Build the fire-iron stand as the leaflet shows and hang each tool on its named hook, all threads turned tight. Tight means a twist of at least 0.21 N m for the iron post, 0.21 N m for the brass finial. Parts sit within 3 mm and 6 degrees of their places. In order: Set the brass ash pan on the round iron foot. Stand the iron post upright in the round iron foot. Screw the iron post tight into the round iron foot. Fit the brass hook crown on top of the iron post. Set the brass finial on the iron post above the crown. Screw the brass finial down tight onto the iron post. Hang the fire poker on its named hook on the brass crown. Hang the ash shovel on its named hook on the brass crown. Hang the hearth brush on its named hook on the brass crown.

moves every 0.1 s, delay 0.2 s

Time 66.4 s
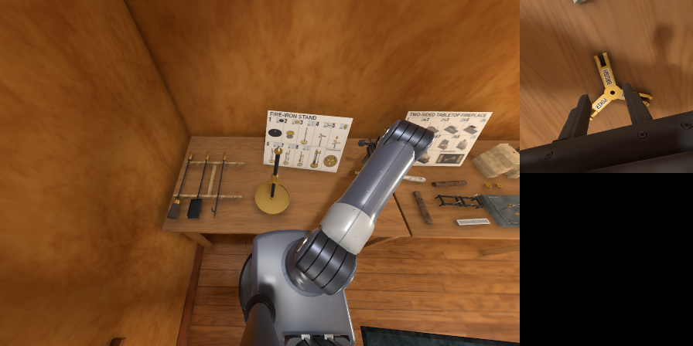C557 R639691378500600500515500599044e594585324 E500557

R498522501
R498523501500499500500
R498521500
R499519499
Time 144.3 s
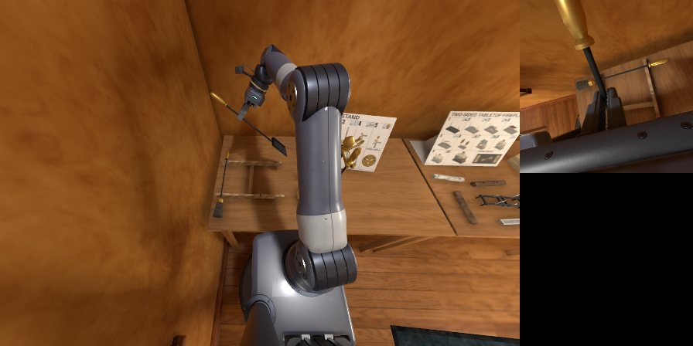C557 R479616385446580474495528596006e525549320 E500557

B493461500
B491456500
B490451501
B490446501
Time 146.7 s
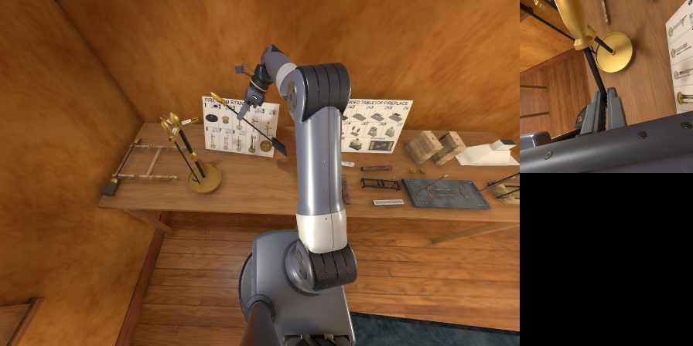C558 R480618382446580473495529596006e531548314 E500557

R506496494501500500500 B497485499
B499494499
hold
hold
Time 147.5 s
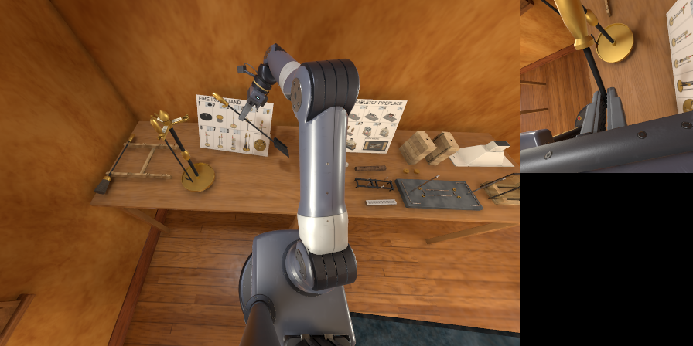C558 R482616381446580474495528596006e531545313 E500557

R494501497500497504500
R484503496500494509500
R470505495500491516500
R458505494500488524500
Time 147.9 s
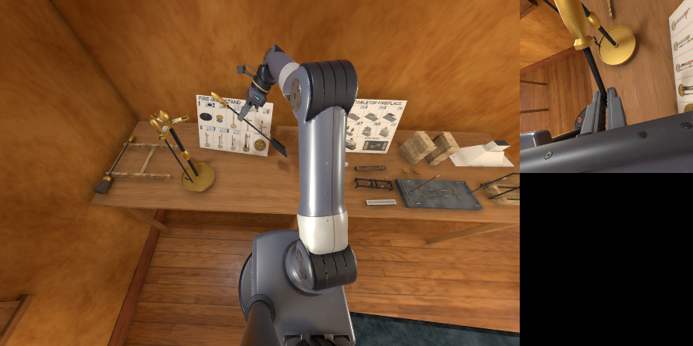C558 R476617380440574471486527595006e531547315 E500557

R447503493500487531500
R442501493499487535500
R446498493499489534500
R454497492499491530500
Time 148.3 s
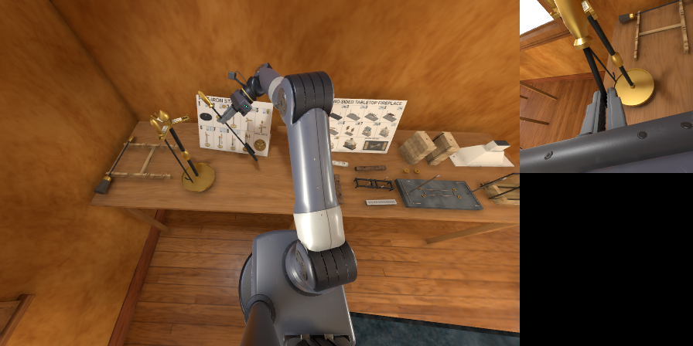C558 R455618378421545458461516591006e524559324 E500557

R467497492499494522500
R481498494500497514500
R493498496500499507500
hold
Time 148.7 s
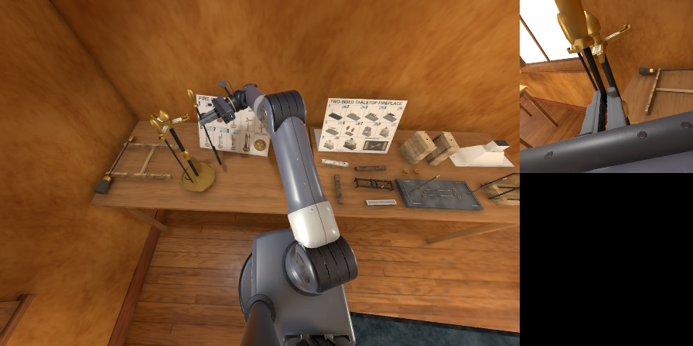C558 R440617376415516449449501586006e517571330 E500557

hold
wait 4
R500501496
R498503494500499501500
R495506492501497501500
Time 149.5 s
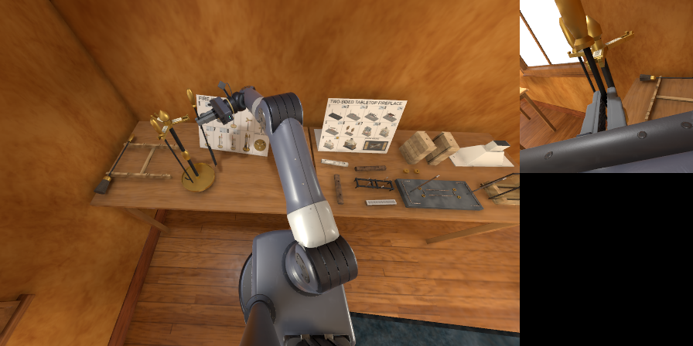C558 R439617376415514449449500586006e516572330 E500557

R493508490501497500500
R491506489500498500500
R490504489
R490503490500499500500
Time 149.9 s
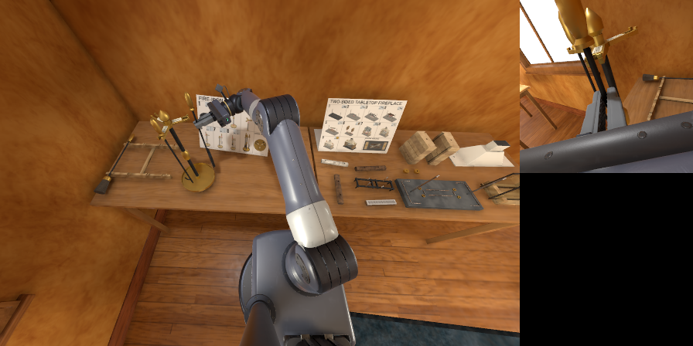C558 R436620373417514446446500584006e514574330 E500557

R490501491
R491502492
R493504494
R497506496
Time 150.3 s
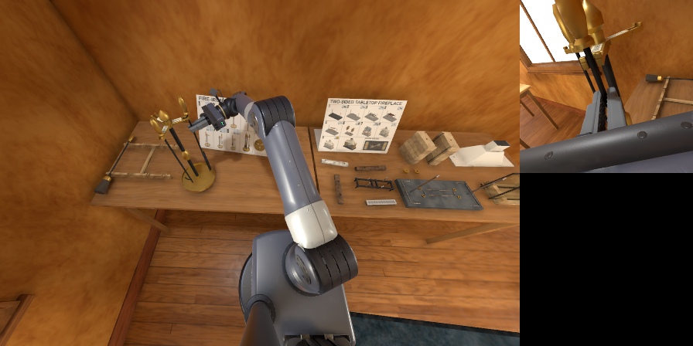C558 R430621370418514445445500583006e511574329 E500557

R500506497
R502505497
R502504497
hold
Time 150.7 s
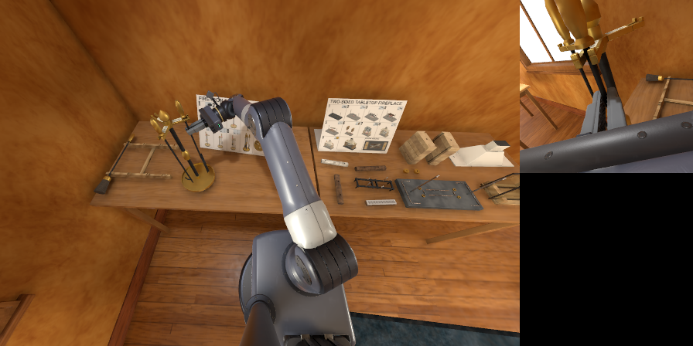C558 R429623369418514445445500583006e510575330 E500557

hold
R502500498500500500520
hold
hold
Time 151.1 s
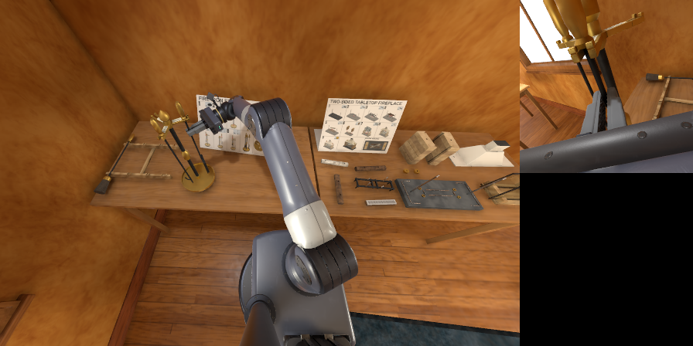C558 R429624369417514445445500583006e510576330 E500557

hold
hold
hold
R505499500
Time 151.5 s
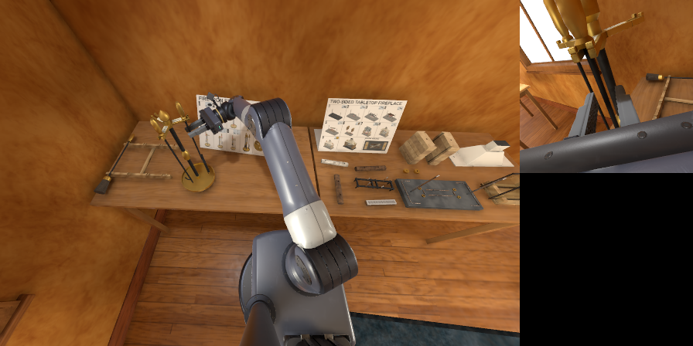C558 R429624369418514445445500583026e510576330 E500557

R509499503
R516498507
R521497510
R526495514500501499500
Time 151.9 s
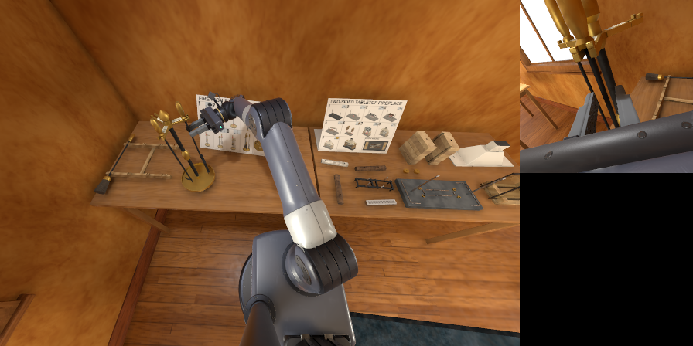C558 R432624371417514445445500583026e512576331 E500557

R528492517501503498539
R529487521502507495500
R530480525503512490500
R529472530505518487500
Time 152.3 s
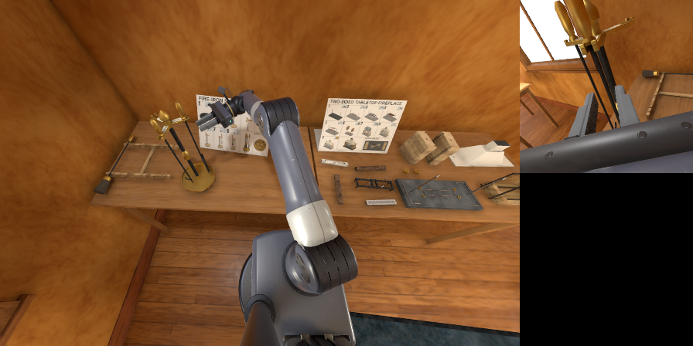C558 R442621378416516448448501585032e519575332 E500557

R528467533507521486500
R525468530507521488500
R522470527507520490500
R516477519505515494500
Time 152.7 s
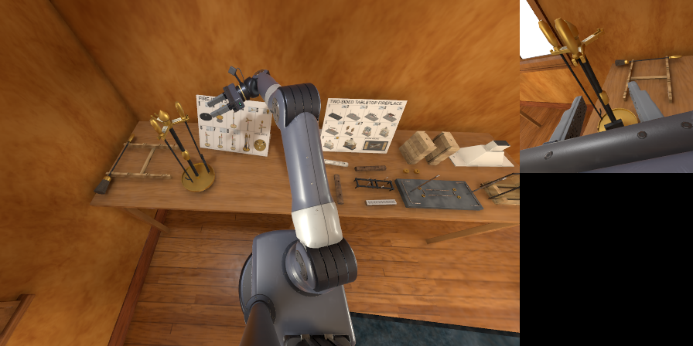C558 R453609393410536474473501596065e527559325 E500557

R510486511503509497500
R505495504
R503498500
hold
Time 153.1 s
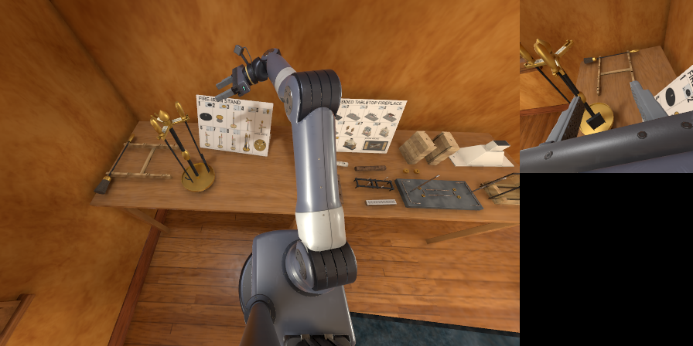C558 R459600401411544494492496600065e530553320 E500557

hold
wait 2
R501501497
hold
hold
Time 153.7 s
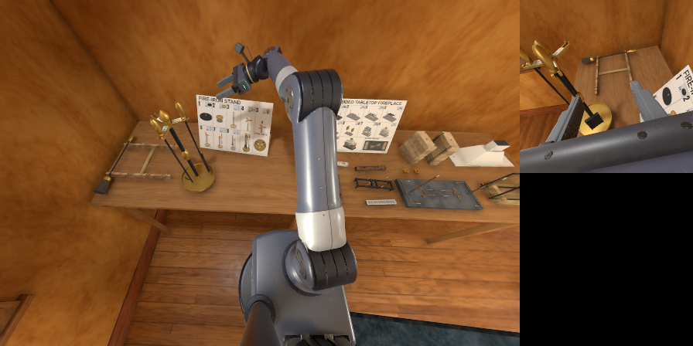C558 R459600401411544494492496600065e530553320 E500557

hold
B500502500
B501506500
B503513500
R501501498 B504520500
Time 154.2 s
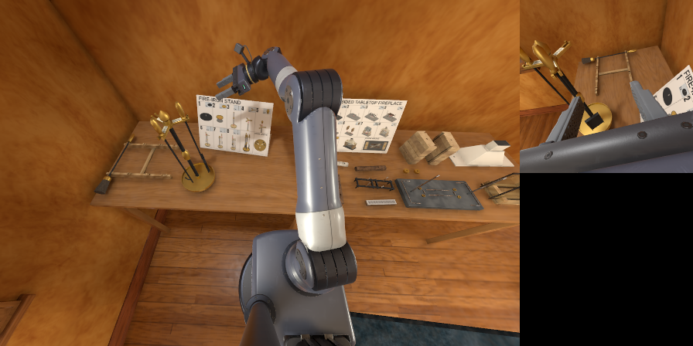C558 R459600401410544494492496600065e529553321 E500557

B505527500
B506533500
B508539500
R498503502500501499500 B508544501
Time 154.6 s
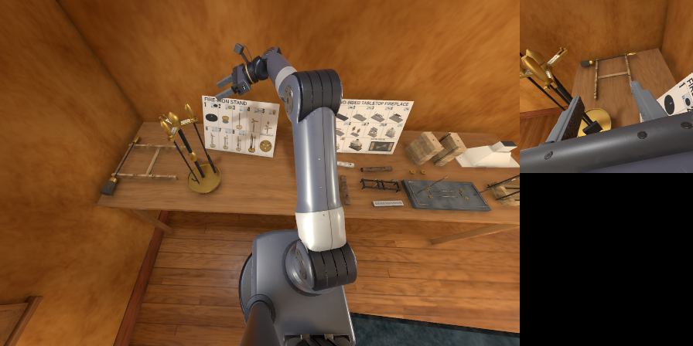C557 R458599401410544494492496600065e528553322 E500557

R492507507 B509550501
B511555500
B512560500
B512562500
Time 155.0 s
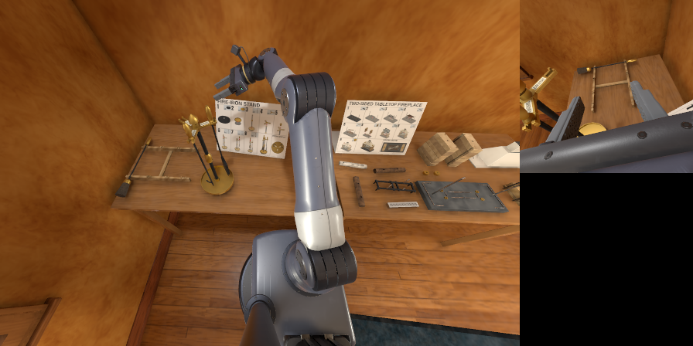C557 R455600404411545495492496600065e524556326 E500557

B512566500
B513567500
B513568500
B513569500
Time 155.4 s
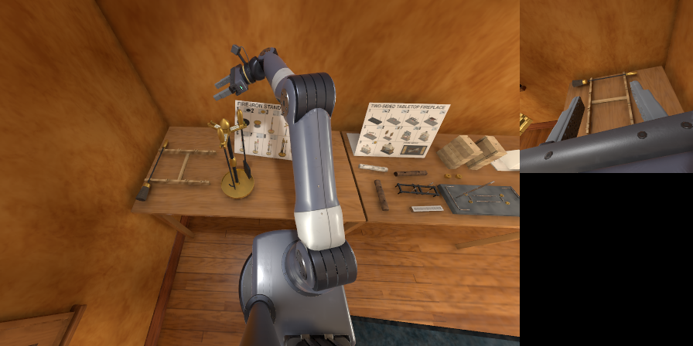C557 R455600404411545495492496600065e525556326 E500557

B513571500
B513569500
B514569500
B513565500
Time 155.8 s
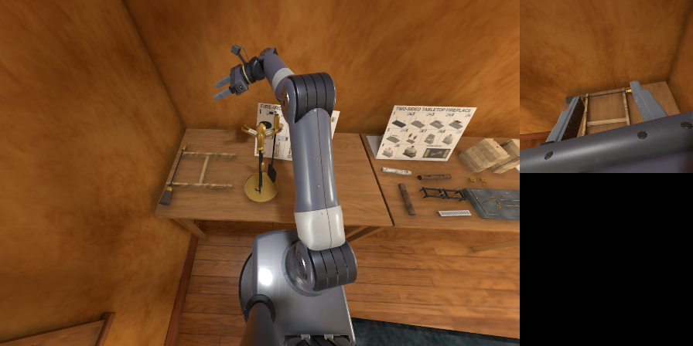C557 R456600404411545495492496600065e529556326 E500557

B512563500
B511561501
B511558501
B510553500
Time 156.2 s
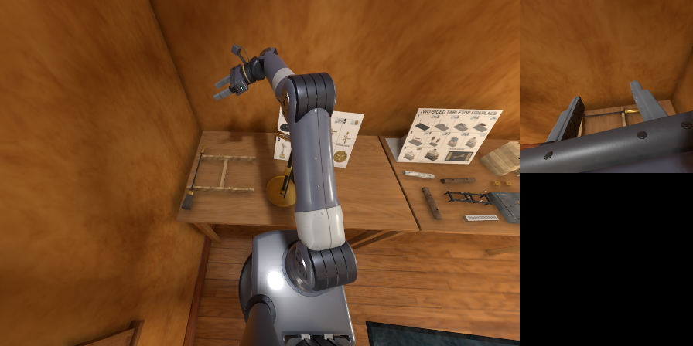C557 R455600404411545495492496600065e528556326 E500557

B509546500
B508541500
B507536500
B506530500
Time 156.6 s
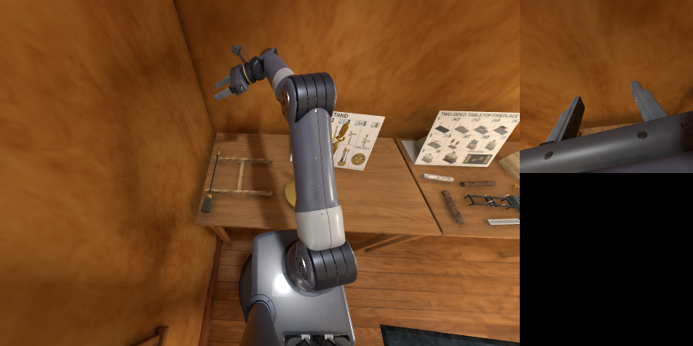C557 R456600404411545495492496600065e525556326 E500557

B505524500
B503517500
B502510500
R502499498
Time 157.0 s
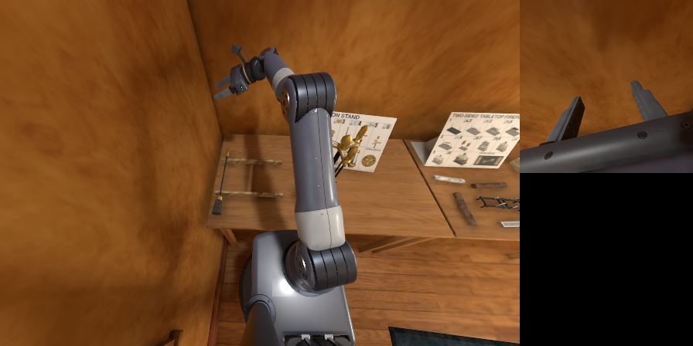C557 R456600404411545495492496600065e526556326 E500557

hold
hold
hold
R501506499496502498500
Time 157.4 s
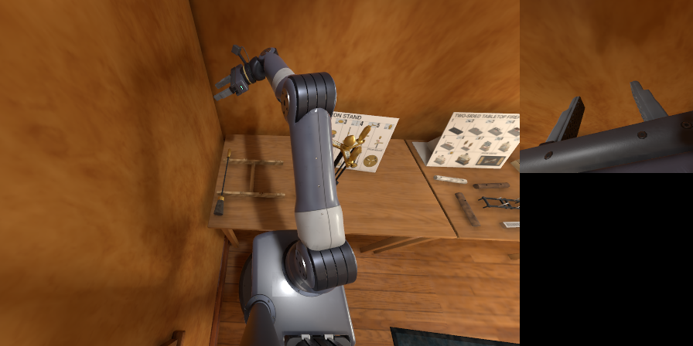C557 R456600404411545495492496600065e525556326 E500557

R503515500492504496500
R504529501485508492500
R505541500478512489500
R507553500472515486500
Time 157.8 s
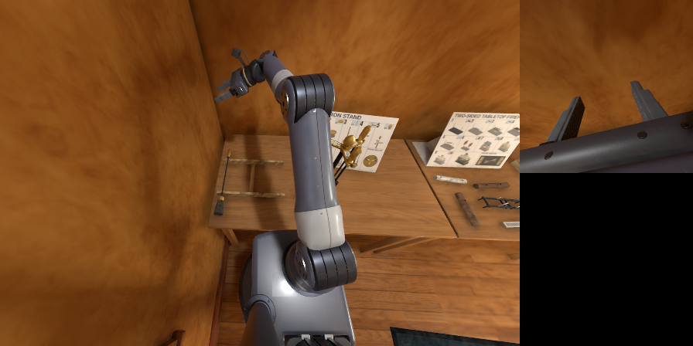C557 R456607405414550495499509600065e524558328 E500557

R508558500470517484500
R508560499470519484500
R508560497470521483500
R508560495471522483500
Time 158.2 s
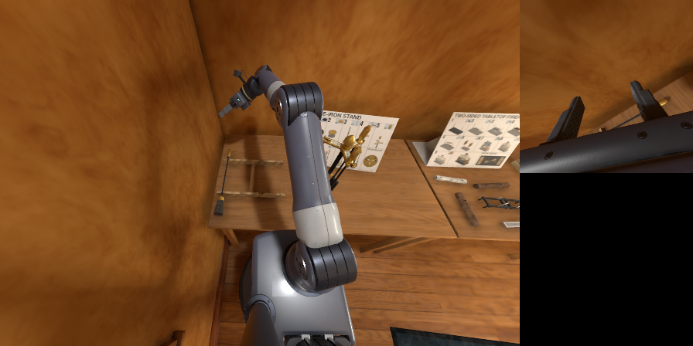C557 R459633405425565490530547583065e521567333 E500557

R508560494473524483500
R509561493473525483500
R509559492475525483500
R508554491478524484500
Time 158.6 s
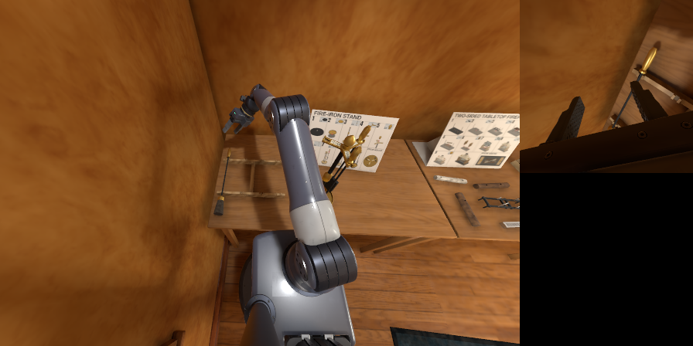C557 R463663403441578482571562535065e518579339 E500557

R506545491481521487500
R505531493487515491500
R504519495492509494500
R503507497497504497500
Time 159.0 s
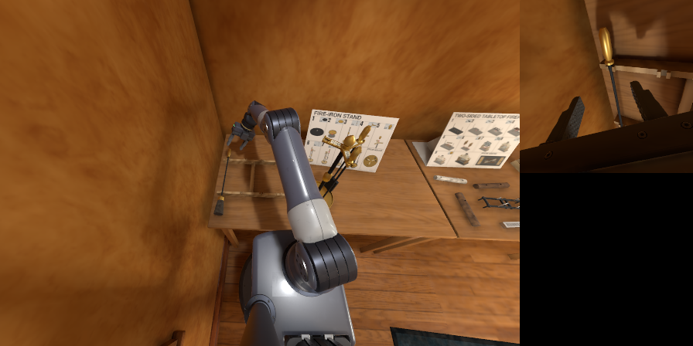C557 R465680400449583477585553500065e515591342 E500557

R502502498
hold
R501499499500500500500
hold
